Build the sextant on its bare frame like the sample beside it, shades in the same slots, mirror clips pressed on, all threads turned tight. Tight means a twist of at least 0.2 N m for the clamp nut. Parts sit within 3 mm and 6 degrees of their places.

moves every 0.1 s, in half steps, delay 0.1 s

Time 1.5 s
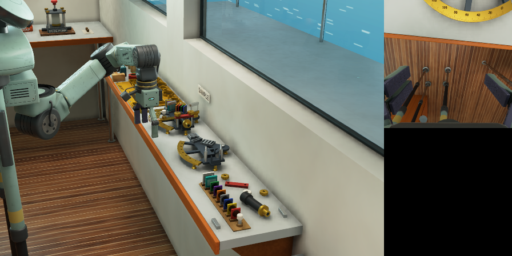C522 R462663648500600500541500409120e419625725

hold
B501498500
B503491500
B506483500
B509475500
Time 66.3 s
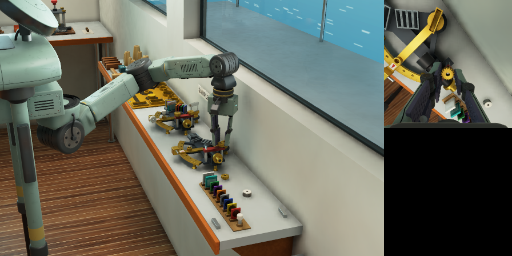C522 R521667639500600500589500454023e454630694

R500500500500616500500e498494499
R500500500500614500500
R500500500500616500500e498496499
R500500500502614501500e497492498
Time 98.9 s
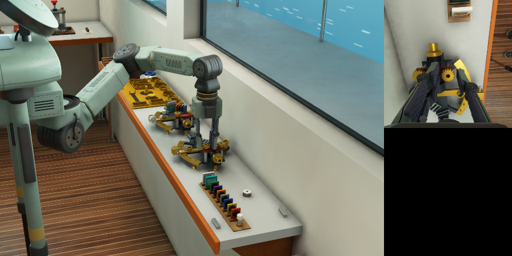C522 R509668634500600500404500473031e444619696

R500500500500596500500
R500500500500618500500
R500500500500624500500
R501500498500624500500
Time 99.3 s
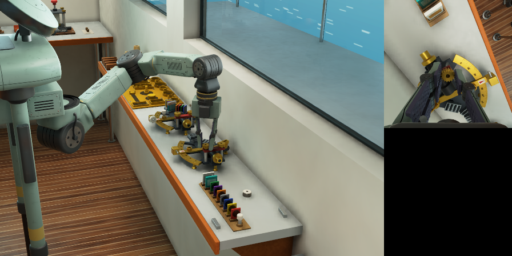C522 R509667634500600500404500529024e447626697

R501500498500622500500e509518501
R501500498500624500490e504510501
R501500498500624500500e497496501
R501500498500624500500e503504499
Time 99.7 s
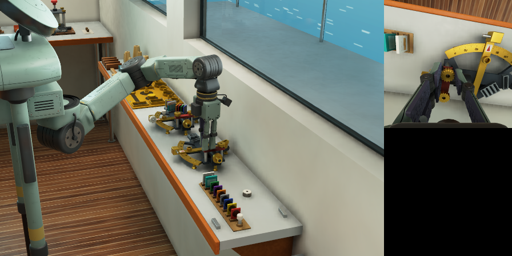C522 R509667634500600500463500593023e449630698

R501500498500624500500e497496501
R501500498499624502500e503504499
R501500498500622500500e498496499
R499500497500624500500e503502499
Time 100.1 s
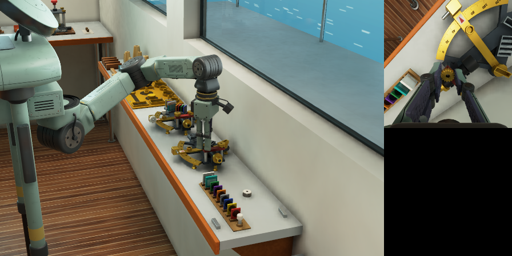C522 R509668634500600500549500587023e449631698

R499500497500626500500e498494499
R499500497499624502500e500500500
R499500497499622502500e498496499
R499500497499624502500e503504499
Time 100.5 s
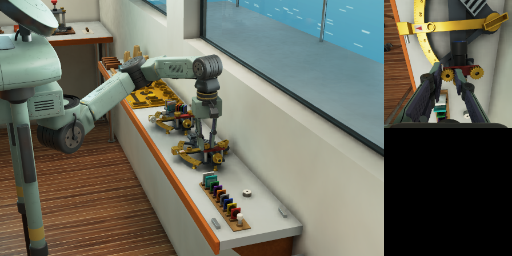C522 R509668634500600500599500516023e449630698

R499500497500626500500e500498500
R499500497500626500500e502504501
R498502499499624502500e498496499
R498502499499624502500e500502500
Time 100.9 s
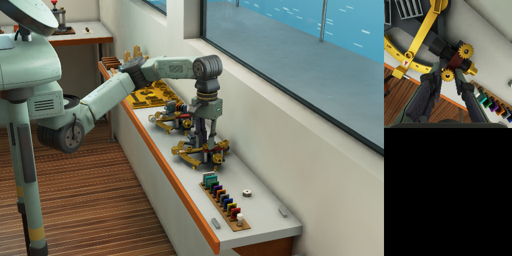C522 R509668634500600500574500433023e449631698

R498502499500626500500e498496499
R498502499500624500500
R498502499500608500510
R498502499500524500508
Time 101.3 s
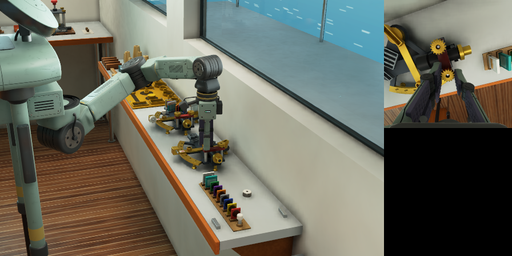C522 R509668634500600500493500400023e449631698

R498500499500434500500e487470498
R500498500500388500500
R500500500500378500500
R500500500499374502500
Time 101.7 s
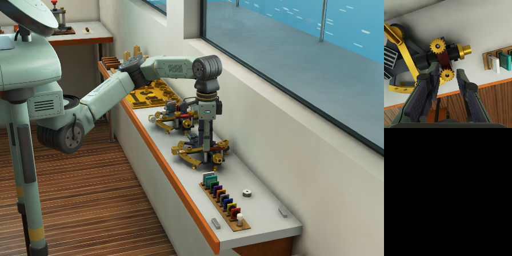C522 R509668634500600500516500401031e448628697

R500500500500374500500e486472495
R500500500500374500500e492484497
R500500500500378500500e499502502
R502500501500378500500e499500502
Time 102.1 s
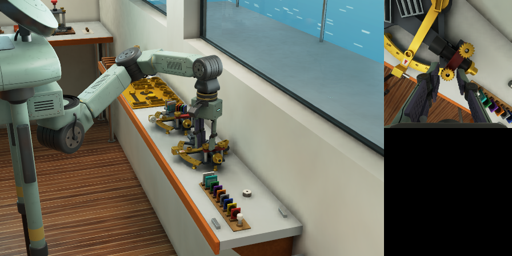C522 R509668634500600500588500452031e445622696

R500500500500378500500e501504503
R500500500500376500500e496494499
R500500500500376500500e497498501
R500500500501376498500e499500502
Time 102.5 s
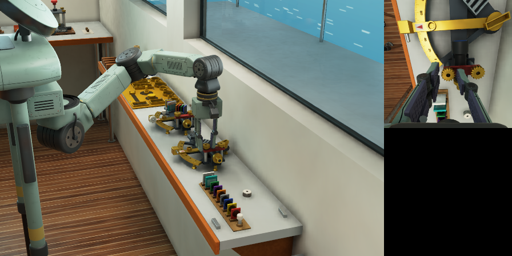C522 R509668634500600500593500538031e445622696

R500500500501378498500e499500502
R500500500500378500500e502506501
R500500500500376500500e497498501
R500500500500374500500e502504501
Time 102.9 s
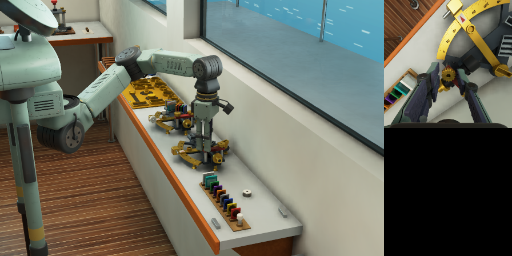C522 R509668634500600500529500596031e445622696

R500500500500374500500e500500500
R500500500500376500500e502502501
R500500500500378500500e497496501
R500500500500376500500e497498501
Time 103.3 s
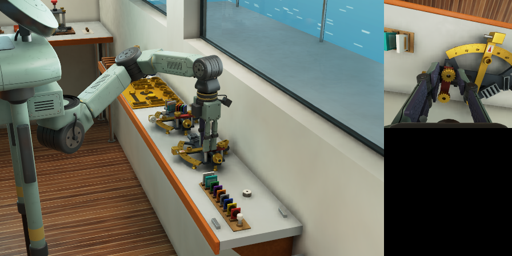C522 R509668634500600500442500582031e445622696

R500500500500376500500e500502500
R500500500500380500500e498496499
R500500500500386500500
R500500500500426500500
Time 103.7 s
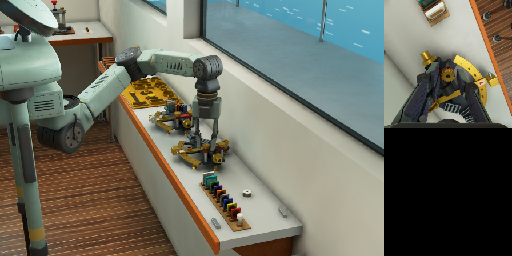C522 R509668634500600500400500506031e445622696

hold
R500500500500496500500
hold
R500500500500508500484
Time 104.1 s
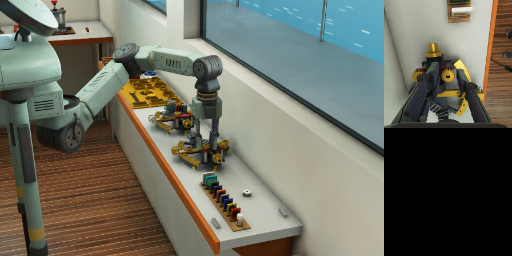C522 R509668634500600500404500473031e443618696

R500500500500550500500e513526506
R500500500500596500500
R500500500500618500500
R500500500500622500500
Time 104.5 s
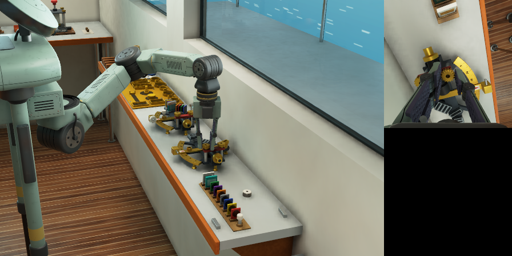C522 R509668634500600500400500508024e446623697

R501500498500626500500
R501500498500626500500e510522502
R501500498500624500500
R501500498500622500490e499500502
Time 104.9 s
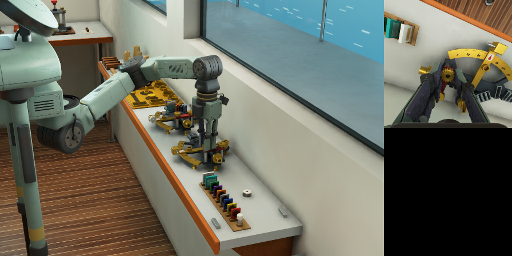C522 R509668634500600500444500583023e449630698

R501500498500622500500e500500500
R501500498500624500500e496492499
R501500498499626502500
R501502498499624502500e500500500
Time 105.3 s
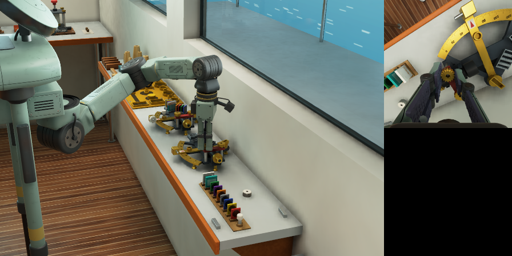C522 R509668634500600501529499596023e449630698

R499502497500624500500e500500500
R499502497498626499500e497496501
R499502497499626502500e502504501
R499502497499624502500e500498500
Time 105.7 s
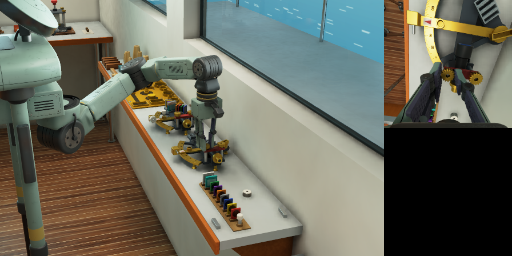C522 R509668634500600500593500537023e449631698

R499502497499624502500e500500500
R499502497500624500500e498496499
R498502499500624500500e502506501
R498502499500626500500e500500500
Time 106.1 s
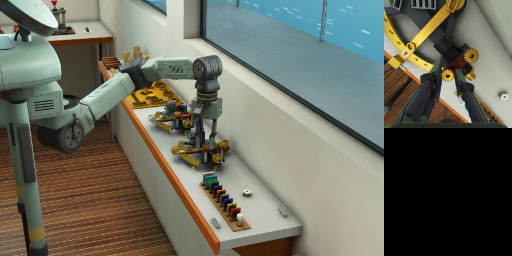C522 R509668634500600500587500451023e449631698

R498502499499622502500e500500500
R498502499499624502500e498496499
R498502499500624500500e501500498
R498502499500608500510
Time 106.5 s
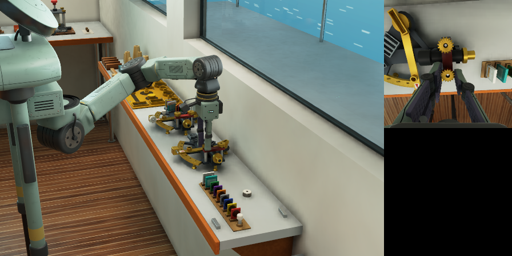C522 R509668634500600500516500401023e449631698

R500502500500522500508
R500500500500434500500
R500498500500386500500
R500500500500378500500
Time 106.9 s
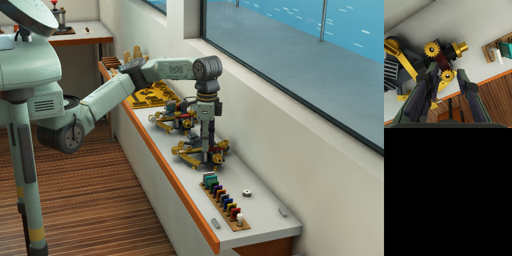C522 R509668634500600500495500400033e449630698

R500500500500376500500e477450491
R500500500500378500500e489472495
R500498500500378500500e496490499
R500500500500378500500e502504501
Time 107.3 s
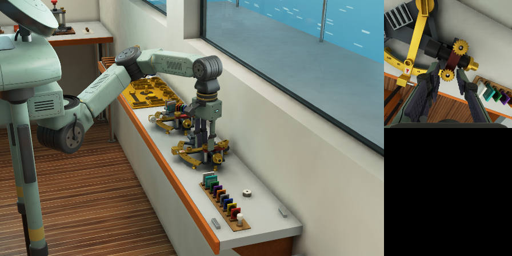C522 R509668634500600501575500434031e445622696

R500500500500374500500e500502500
R500500500500376500500e499502502
R500500500500378500500e501504503
R500500500500376500500e497498501
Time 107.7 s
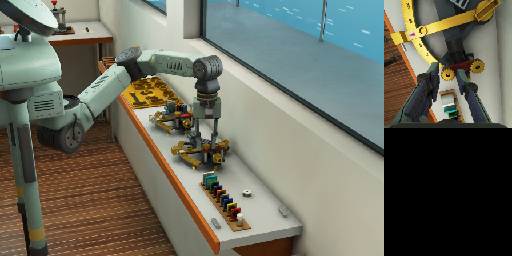C522 R509668634500600500599500516031e445622696

R500500500500378500500e501506503
R500500500500378500500e499502502
R500502500500376500500e500500500
R500500500501378498500e496494499
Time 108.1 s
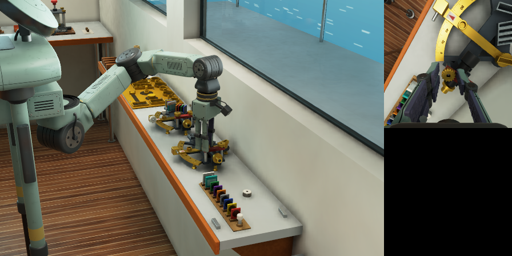C522 R509668634500600500548500588031e446623697

R500500500501378498500e500498500
R500500500500378500500e502502501
R500500500500374500500e500498500
R500500500500376500500e502504501
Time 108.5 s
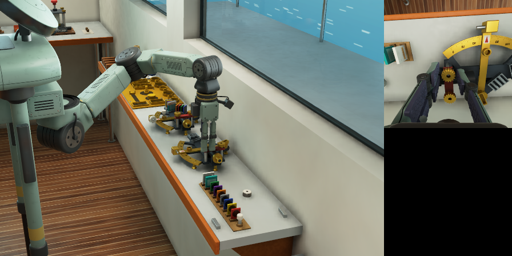C522 R509668634500600500462500592031e445622697

R500500500500376500500e498498499
R500500500500376500500e500502500
R500500500500376500500e494488498
R500500500500388500500
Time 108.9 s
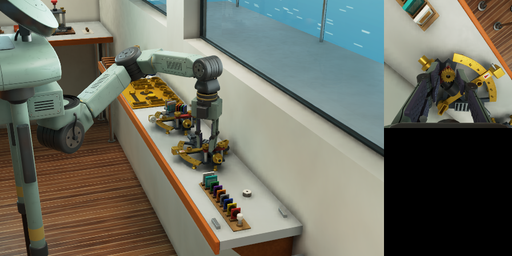C522 R509668634500600500404500527031e445622696

R500500500500426500500
hold
R500500500500496500500
hold
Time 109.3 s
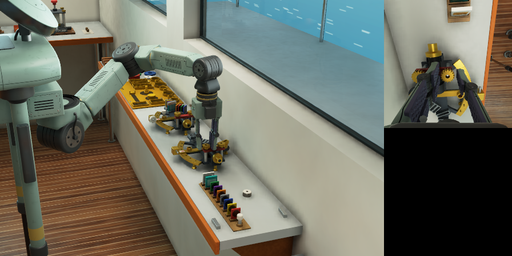C522 R509668634500600500404500473031e443618695

R500500500500508500469
R500500500500546500500
R500500500500588500500e518540510
R500500500500610500500
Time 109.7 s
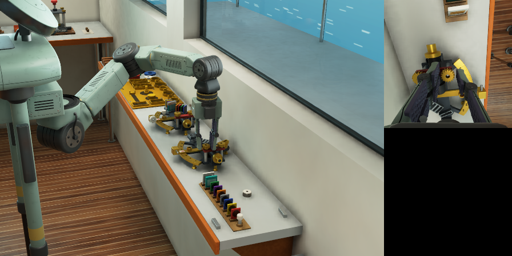C522 R509668634500600500401500486028e444619696

R500500500500616500500
R501500498500614500500
R501500498500616500500
R501500498500616500500e509518501
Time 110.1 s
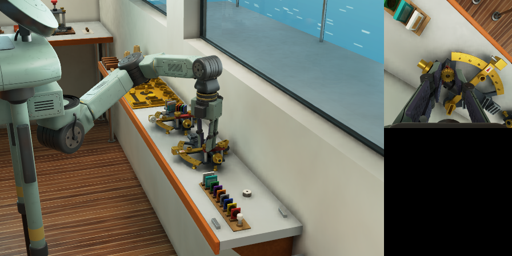C522 R509668634500600501422500562023e448628697

R501500498499618502500e506514502
R501500498499616502500e502504501
R501500498500614500500e500500500
R501500498500614500500e497496501
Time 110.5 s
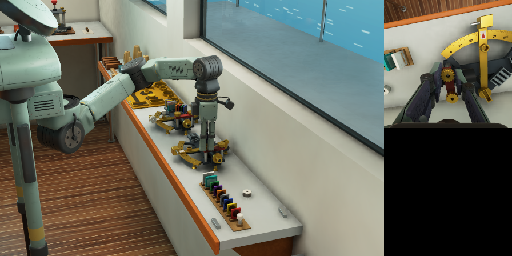C522 R509668634500600500495500600023e449631698

R501500498500616500500e497496501
R499500497500616500500e502504501
R499500497500616500500e500500500
R499500497499616502500e500500500
